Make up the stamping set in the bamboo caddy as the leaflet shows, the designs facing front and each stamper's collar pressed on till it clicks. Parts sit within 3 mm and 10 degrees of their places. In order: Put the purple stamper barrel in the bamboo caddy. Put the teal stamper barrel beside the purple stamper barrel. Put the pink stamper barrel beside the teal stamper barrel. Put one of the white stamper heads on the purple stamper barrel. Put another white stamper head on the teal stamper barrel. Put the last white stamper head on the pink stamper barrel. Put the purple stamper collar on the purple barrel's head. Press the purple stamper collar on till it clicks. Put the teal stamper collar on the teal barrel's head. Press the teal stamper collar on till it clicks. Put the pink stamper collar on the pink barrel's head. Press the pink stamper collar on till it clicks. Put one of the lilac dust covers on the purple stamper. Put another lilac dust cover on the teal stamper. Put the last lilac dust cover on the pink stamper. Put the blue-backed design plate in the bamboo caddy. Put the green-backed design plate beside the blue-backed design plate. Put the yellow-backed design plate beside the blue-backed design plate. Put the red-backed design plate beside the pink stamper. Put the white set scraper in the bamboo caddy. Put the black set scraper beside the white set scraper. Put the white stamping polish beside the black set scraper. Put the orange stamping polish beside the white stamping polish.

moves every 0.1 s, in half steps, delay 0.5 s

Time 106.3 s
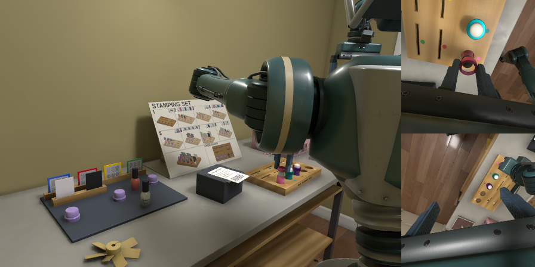C514 R616512465500600500400500509110e678468424 L574585473500600500571500429030e503513452

L500512500
L500510500
L500508500
L500506500
L500506500
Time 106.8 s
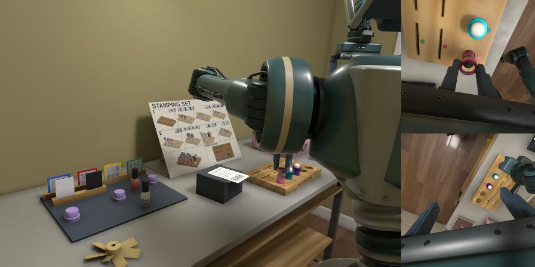C514 R616512465500600500400500509110e678468424 L573587473500600500571500429030e503514452

L500508500
L500508500
L500508500
L500510500
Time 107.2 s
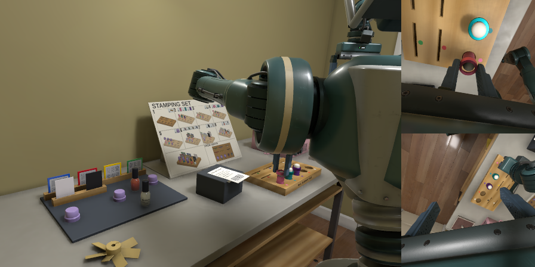C514 R616512465500600500400500509110e678468424 L573589473500600500571500429030e503515452

L500512500
L500512500
L500500500
hold
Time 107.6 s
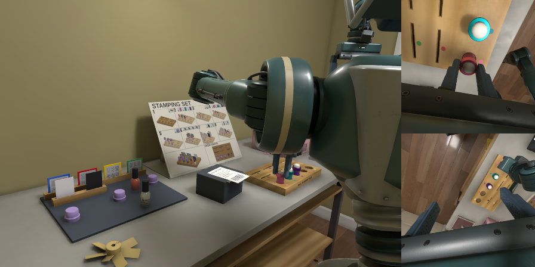C514 R616512465500600500400500509110e678468424 L573590473500600500571500429030e503515452

hold
hold
hold
hold
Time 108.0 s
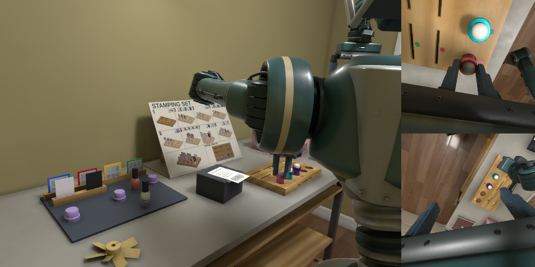C514 R616512465500600500400500509110e678468424 L573591473500600500571500429030e504516453

L500500500500500500510
L500500500500500500509
hold
hold
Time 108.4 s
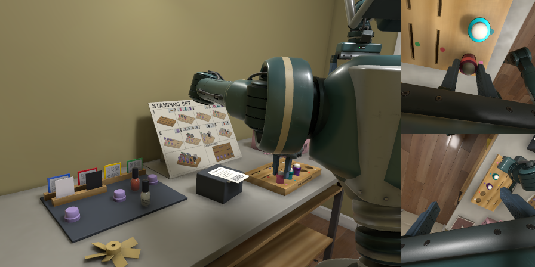C514 R616512465500600500400500509110e678468424 L573591473500600500571500429030e504516453

L501494501
L501482501
L501478501
hold
L500500500
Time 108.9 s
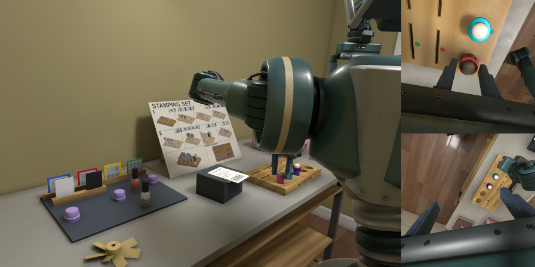C514 R616512465500600500400500509110e678468424 L573591473500600500571500429039e504516453

L500502500500500500483
hold
hold
hold
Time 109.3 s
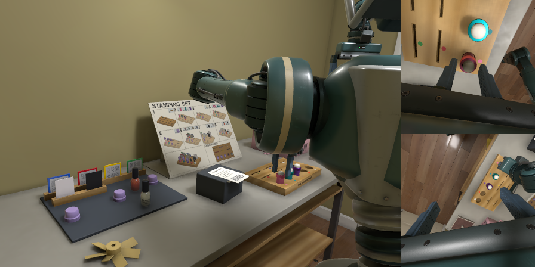C514 R616512465500600500400500509110e678468424 L573588474500600500571500429039e503514452

hold
hold
hold
hold
L500502500
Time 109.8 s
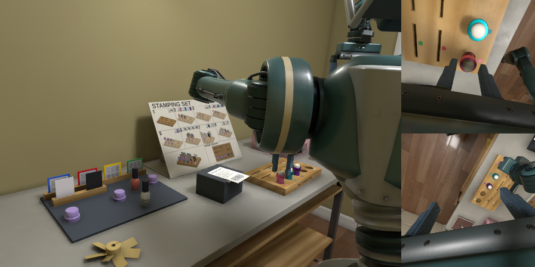C514 R616512465500600500400500509110e678468424 L573588474500600500571500429039e503514452

L500508500
L500516500
L499516499
L497520497
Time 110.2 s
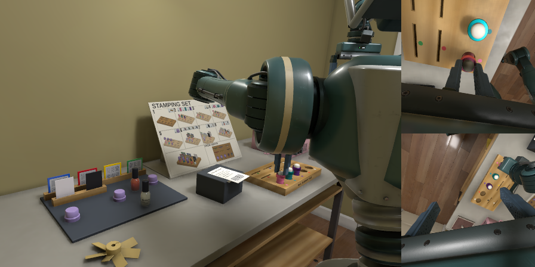C514 R616512465500600500400500509110e678468424 L573588474500600500571500429022e503514452

L497526497
L497530497
hold
hold
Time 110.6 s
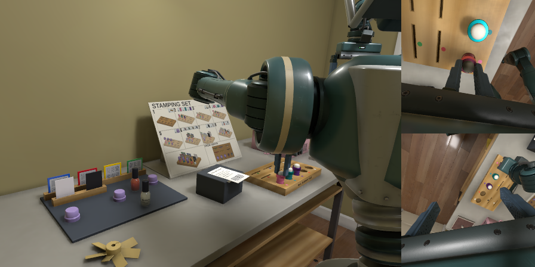C514 R616512464500600500400500509110e678468424 L574589474500600500571500429022e504515453

L494502497
L490476496
L476456499
L456450500501500499529
L425464498500502500500
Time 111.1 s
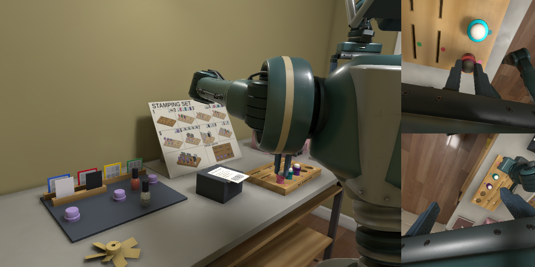C514 R616512464500600500400500509110e678468424 L574589474500600501571500429022e504515453

L395474498500504500500
L374478497500508500500e403490428
L370480499501510501500e414490422
L367484499500510503500e419500417
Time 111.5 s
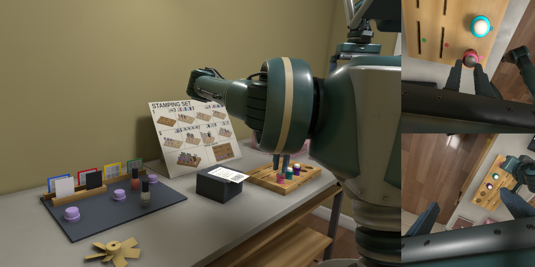C514 R616512465500600500400500509110e678468424 L570583473500600500571500429022e498512450

L365488498499512501500e428506411
L365490498499512501500
L367490496499512501500
L365488498499512501500
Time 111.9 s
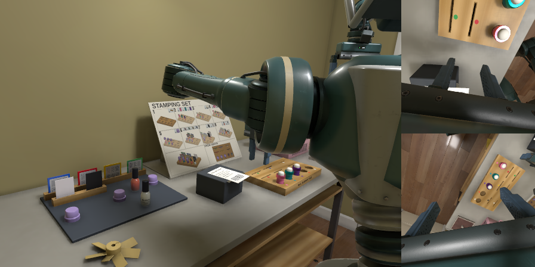C514 R616512465500600500400500509110e678468424 L546577473501600500568500426051e478510435

L363490498500512503500
L364490499501512501500
L370490499500510500500e483506448
L377492497499508501500e489502462
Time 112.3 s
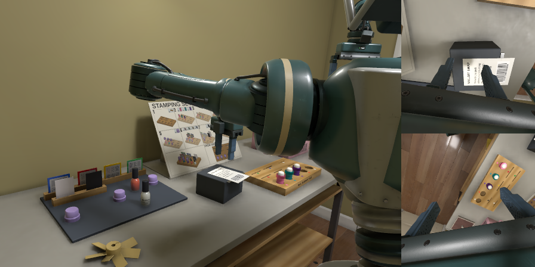C514 R616512465500600500400500509110e677469424 L516574472500600500561500421051e464512415

L392496498500506503500
L421510500
L450528500
L475558501
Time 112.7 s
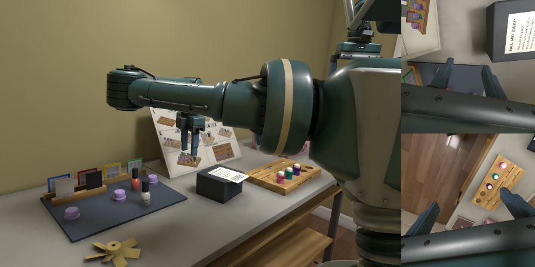C514 R616512465500600500400500509110e677468424 L486572472501600500554500416051e458515400

L492580500
L499578501500502500500
L501560501
L501532501
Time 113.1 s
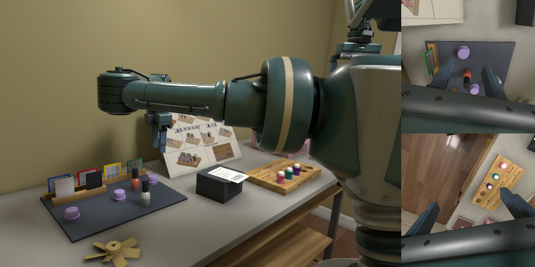C514 R616512465500600500400500509110e678468424 L466572471500600500551500414051e457516396

L501510499
L500500500
hold
L500502500
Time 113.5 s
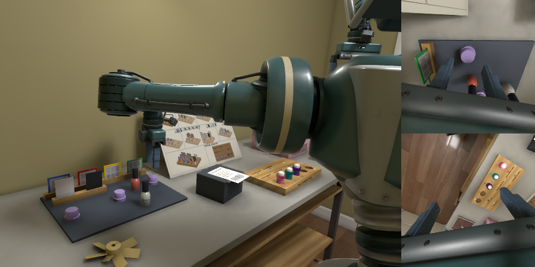C514 R616512465500600500400500509110e678468424 L463588471500600500550500413051e458517398

L500516500
L499530499
L497534500
L499530501
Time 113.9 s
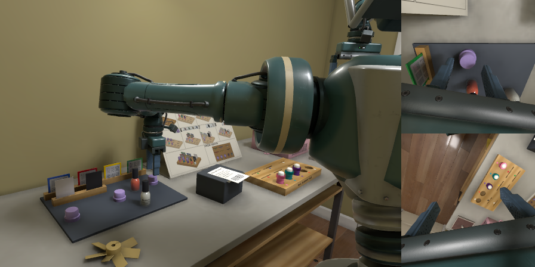C514 R616512465500600500400500509110e678468424 L463591471500600500550500413051e458517398

L501520501
L500508500500500500481
hold
L500500500
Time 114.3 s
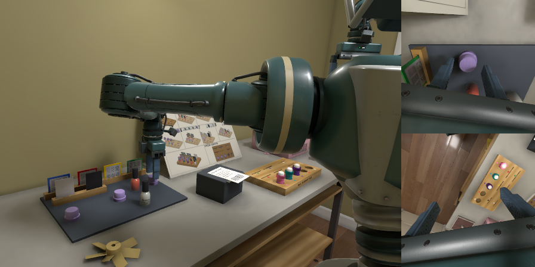C514 R616512465500600500400500509110e678468424 L463596471500600500550500413051e458518399

hold
L500496500
L500474500
L500446500
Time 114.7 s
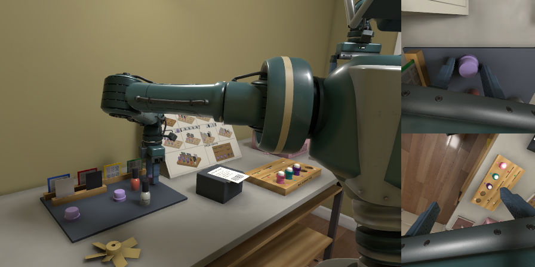C514 R616512465500600500400500509110e678468424 L463599471500600500550500413039e458518400

L501416499
L501398499
L504404498
L513426501
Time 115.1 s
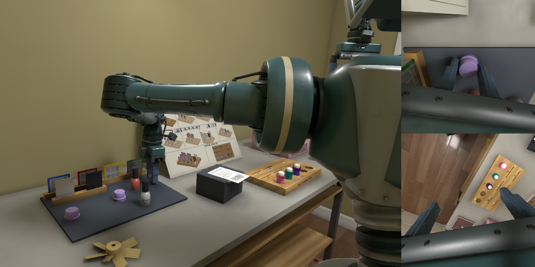C514 R616512465500600500400500509110e678468424 L463597471500600500550500413035e458518400

L533454506
L556478511500498500500
Re501500499 L585496517500496500500e507488531
L610504520500496500500
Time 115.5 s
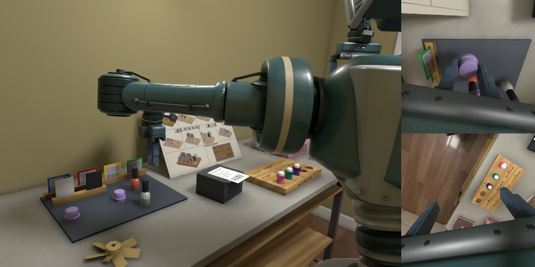C514 R616512465500600500400500509110e678468424 L463577471500600500550500413035e457516396

L624504523500494500500
L630508522499492499500
L631506524500492497500
L631506524501492499500e541484579
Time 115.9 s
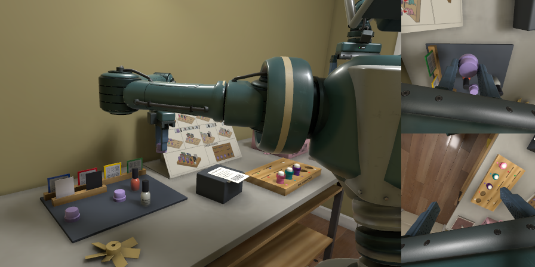C514 R616512465500600500400500509110e678468424 L475570473500600500551500414035e458515400

L630506522501490499500e551482583
L630506522501490499500e559484583
L628506524501490499500e567492581
L628506524499490499500e576494579
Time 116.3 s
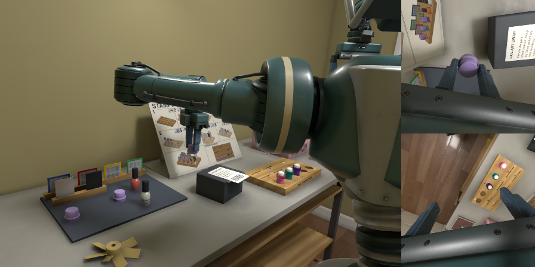C514 R616512465500600500400500509110e677468424 L503571478500600500556500417035e464512415

L630508522499490499500e589494578
L630508522501490499500e596496570
L628508521501492499500
L628508521501492499500
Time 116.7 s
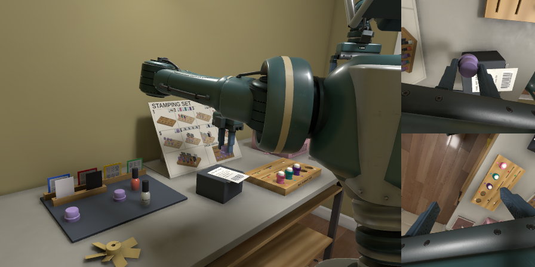C514 R616512465500600500400500509110e678468424 L532573484500600500562500421035e477509433

L627508522501492499500
L622510521500494500500
L605512519
L584514515501498499500
